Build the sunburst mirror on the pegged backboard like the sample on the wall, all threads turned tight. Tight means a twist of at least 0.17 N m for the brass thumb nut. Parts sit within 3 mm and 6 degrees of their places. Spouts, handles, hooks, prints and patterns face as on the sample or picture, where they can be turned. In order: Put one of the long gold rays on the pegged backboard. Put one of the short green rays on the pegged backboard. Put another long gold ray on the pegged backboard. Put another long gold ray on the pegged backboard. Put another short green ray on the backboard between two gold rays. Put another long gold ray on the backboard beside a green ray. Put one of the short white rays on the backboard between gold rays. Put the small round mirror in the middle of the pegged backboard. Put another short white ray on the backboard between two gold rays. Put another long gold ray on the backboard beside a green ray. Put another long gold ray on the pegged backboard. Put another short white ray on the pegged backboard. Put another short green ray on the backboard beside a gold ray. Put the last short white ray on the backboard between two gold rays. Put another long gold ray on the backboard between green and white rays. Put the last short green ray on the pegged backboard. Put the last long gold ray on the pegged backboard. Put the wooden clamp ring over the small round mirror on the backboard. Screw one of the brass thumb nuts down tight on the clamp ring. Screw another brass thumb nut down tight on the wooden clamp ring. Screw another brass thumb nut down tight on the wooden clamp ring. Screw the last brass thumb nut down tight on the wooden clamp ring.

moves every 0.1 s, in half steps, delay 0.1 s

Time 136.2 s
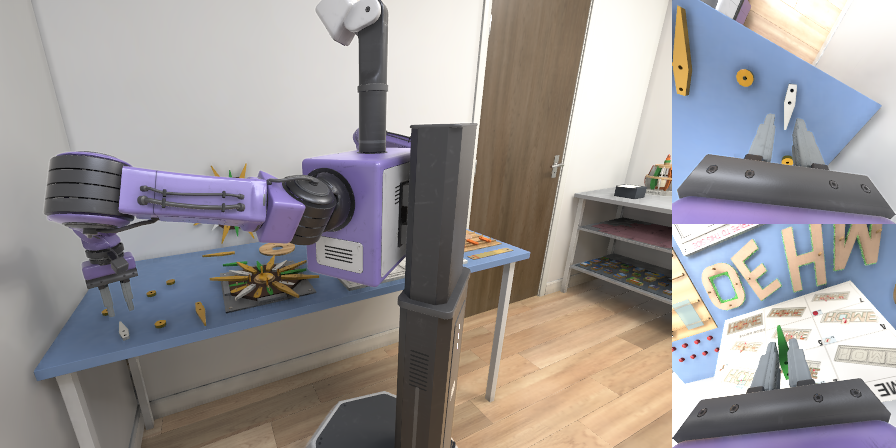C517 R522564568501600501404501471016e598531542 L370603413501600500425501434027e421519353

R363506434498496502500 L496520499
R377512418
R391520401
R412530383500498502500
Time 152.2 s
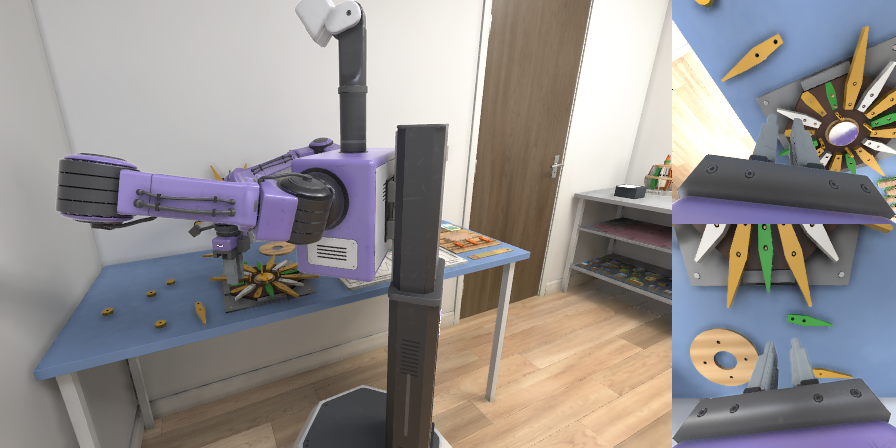C517 R418597514500600500417500445021e486522559 L431597441500600500519500598021e417519362

R490502491500472500500 L489502493500468500500
R487502487500458500500 L486502491500454500500
R485502484500454500500 L484502490500450500500
R485504484500452500500e484516490 L484502490500450500500e505494489
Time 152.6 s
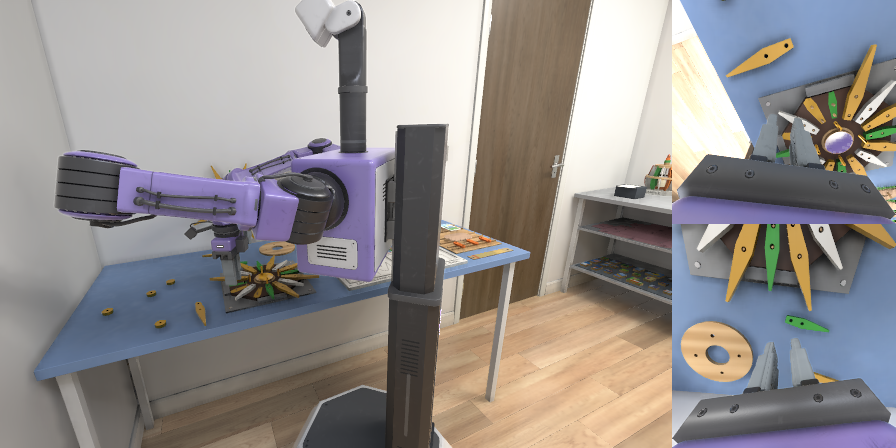C517 R416597512500600500428500430021e484523557 L429597440500600500499500600021e418518361

R485504486500452500506e484518490 L484502490500450500500e505496489
R485504486500452500500e486518491 L484502490500450500500e505496489
R483504484500452502500e484514490 L484502490500448500500e505496489
R483504484500452502500e482514488 L484502490500448500500
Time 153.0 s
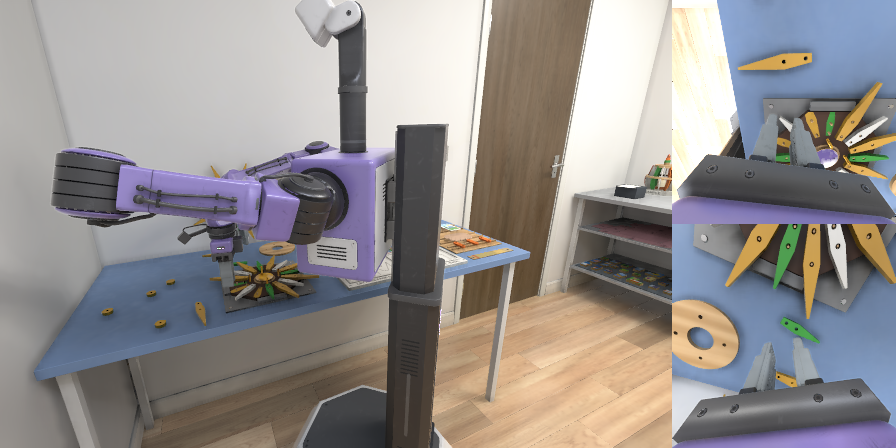C517 R413598510500600500449500414027e481526556 L427598438500600500471500596021e418517359

R483504484500452502500e482516488 L484502490500448500511
R485504486500452500500e484514488 L482502490500450500500
R485502486500452500500e484516488 L482502490500450500500
R485504486500452500500 L482502490500450500500
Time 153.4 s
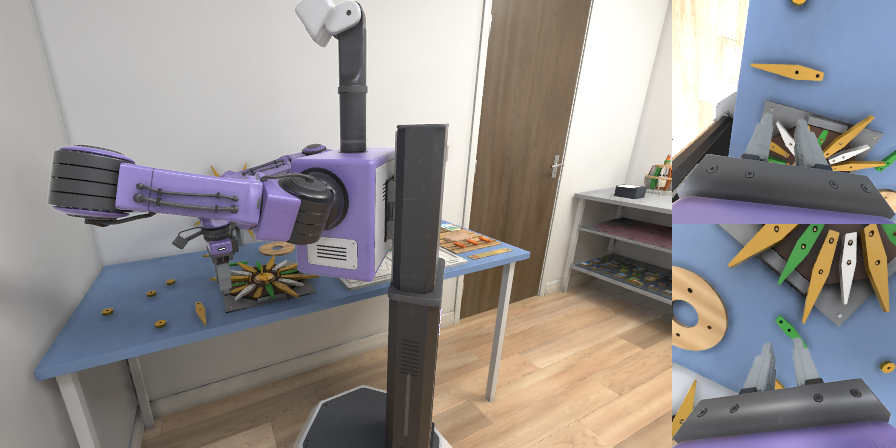C517 R410599507500600500478500402027e479528554 L424598437500600501442500581032e419516357

R485504486500452502500 L484502490500450500500
R485508486502452502500 L484502490500450500500
R487512487500452502500 L484500490500450500500
R488516489500454500500 L484502490500450500500
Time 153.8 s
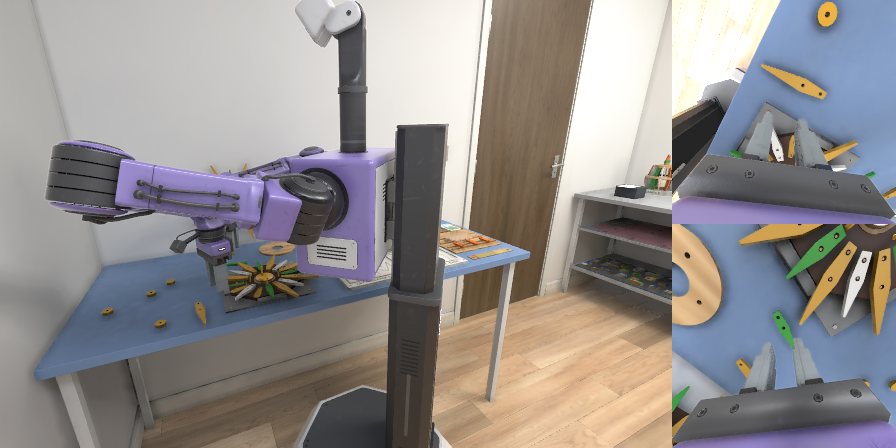C517 R408600505500600500502500400027e477530552 L421598435500600501424500565032e420514356

R492518492500456500500e493522494 L484502490500448500500
R495524495500466500500e495524497 L484502490500448500500
R498530498e497524497 L484502490500448500500
R498526500500492500500e498516498 L484500490500450500500
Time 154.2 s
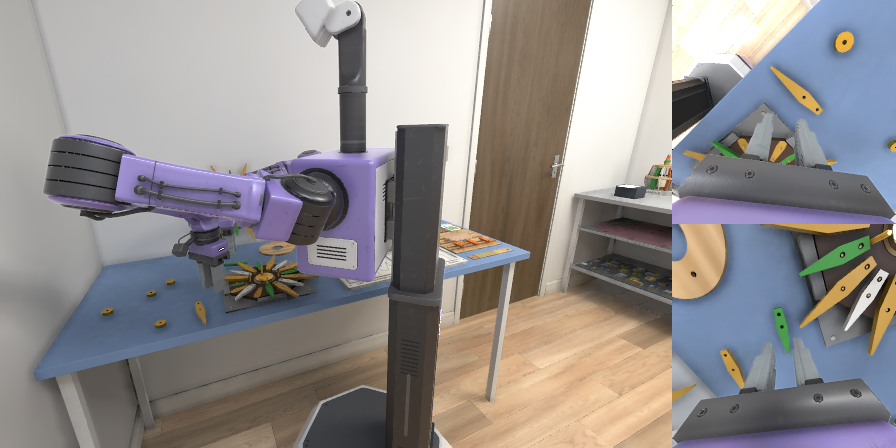C517 R407603504500600500522500403027e475534551 L419599434500600501408500540032e421513355

R500518500 L484502490500450500500
L484502490500450500500e503496497
L484502490500450500500e503498495
L484502490500450500500
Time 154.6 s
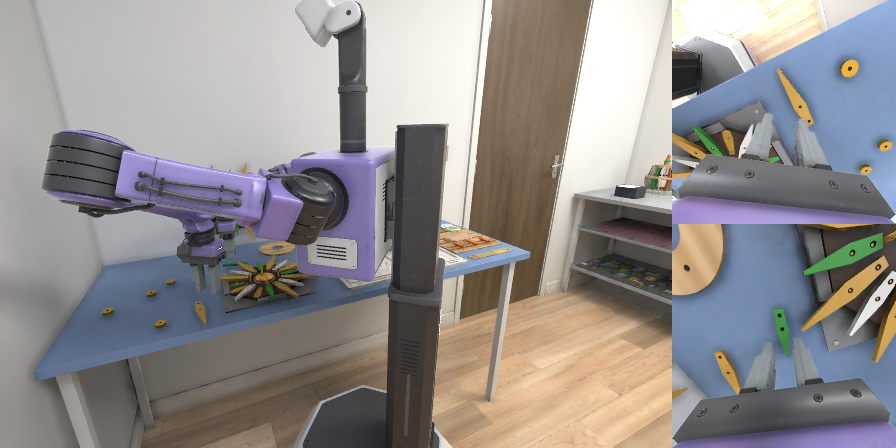C517 R407605504500600500523500403027e475535551 L416599432500600501401500513032e422512354

L484502490500450500500
L484502490500450500500
R500500500 L484504490498450500500
L485506493500450500500
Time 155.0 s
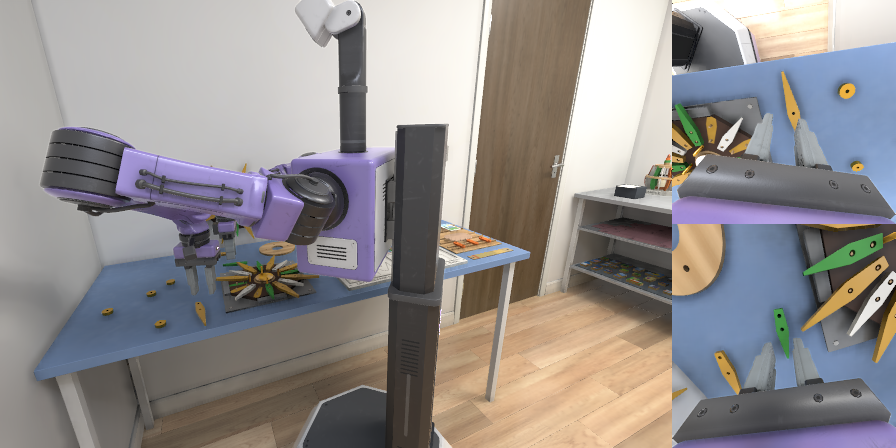C517 R407606504500600500523500403027e475535551 L413599430500600500401500484032e422511354

L485510493500450500500e500500500
L489512493500448500500
L491516494500450500500
L495524497500462500500
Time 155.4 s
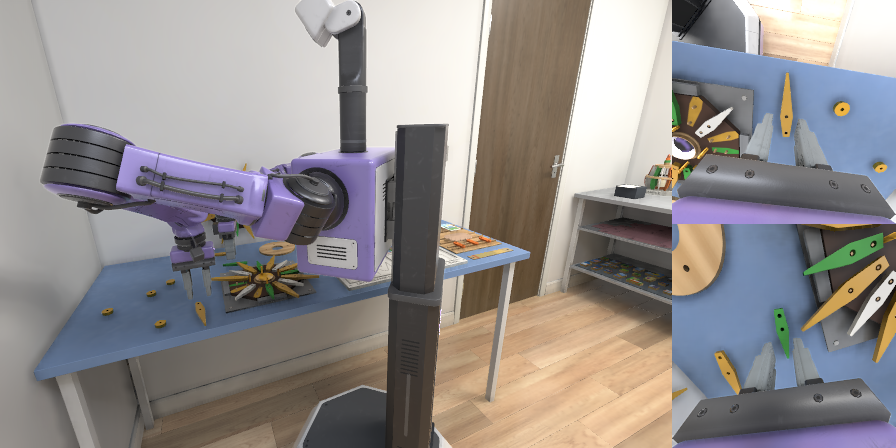C517 R407606504500600500523500403027e475535551 L411601429500600500410500457032e422510354

L497530497500478500500
L498526500500490500500
L500518500
L500508500
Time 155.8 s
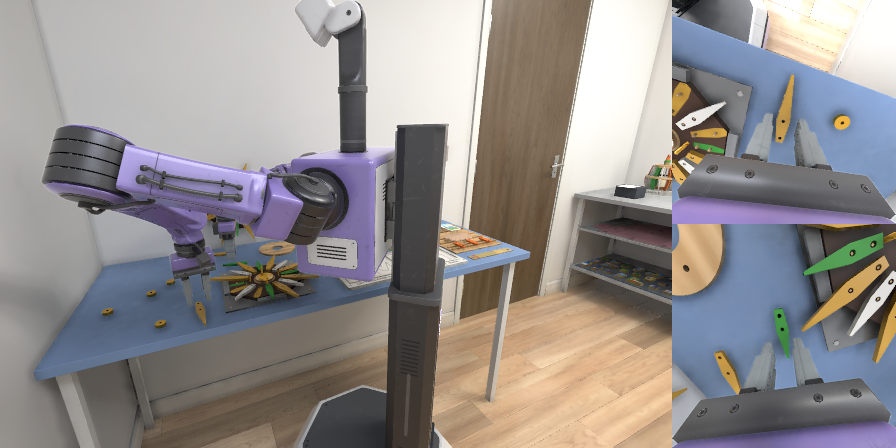C517 R407606504500600500523500403027e475535551 L411605429500600500415500448032e421511356

hold
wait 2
R500510498 L500510498
R498520498 L500520498
R498532498 L500532498
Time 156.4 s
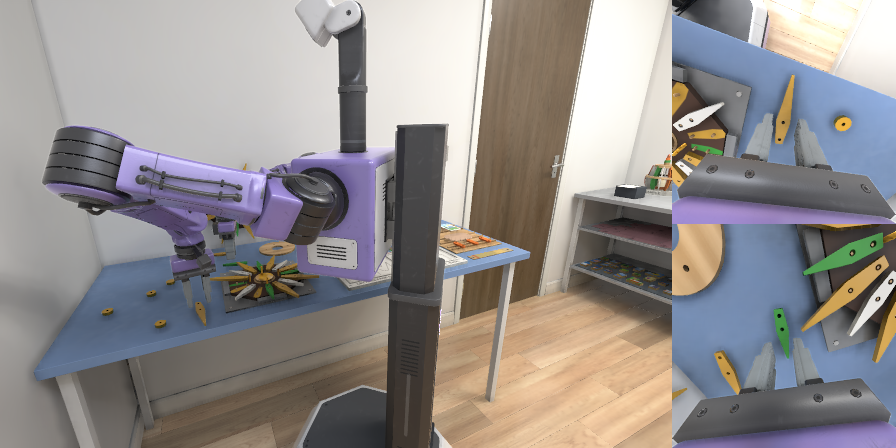C517 R407606504500600500523500403027e475535550 L411606429499600500415500448032e421511356

R498536500 L500536498e491522504
R498534500 L500532500
R500526500 L500526500
R500516500 L500514500
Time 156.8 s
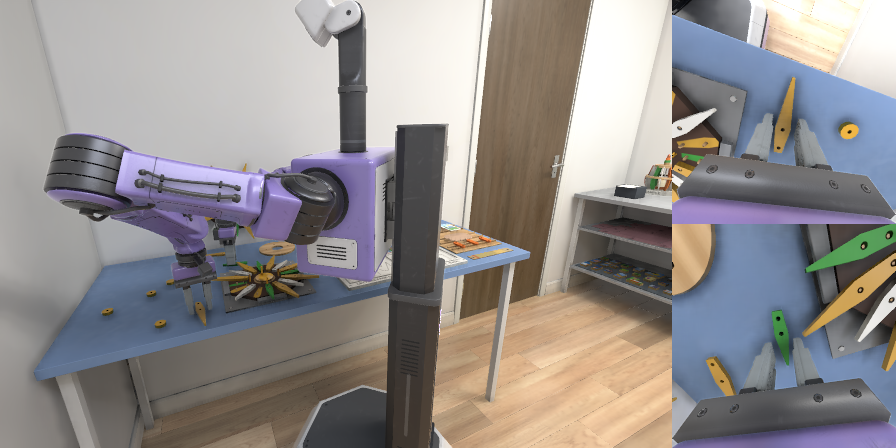C517 R407612504500600500523500403027e474538550 L411612429500600500415500448032e420514357

hold
R500502500
hold
R500500500500500500473 L500500500500500500468
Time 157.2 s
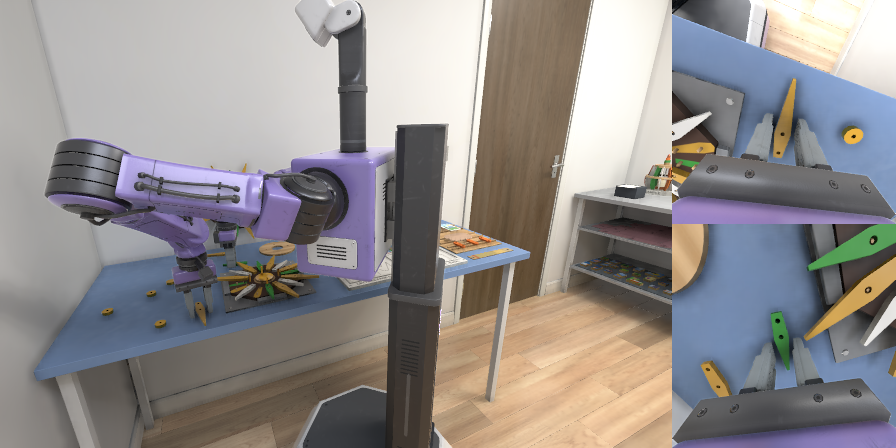C517 R407613504500600500523500403027e474538550 L411613429499600500415500448032e420515357

hold
hold
hold
R500490500 L500492500
R500474500e505492505 L500474500
